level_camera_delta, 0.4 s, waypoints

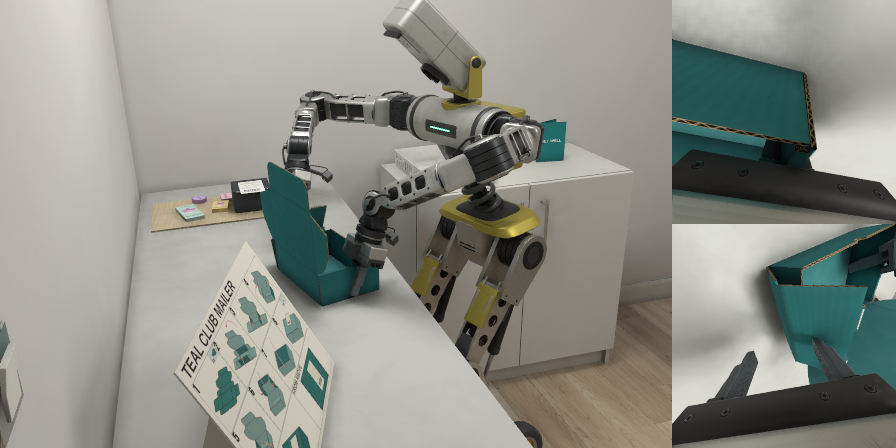R -144 632 1654, -10 78 -62, 41 -53 -74, 77. L 4 714 1394, -33 92 -19, 49 0 -87, 9. Base. Camera 1534, -2 37 93, 100 5 0

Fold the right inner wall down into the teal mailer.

R529520449490499494501 L499502500500500501491 B500500500
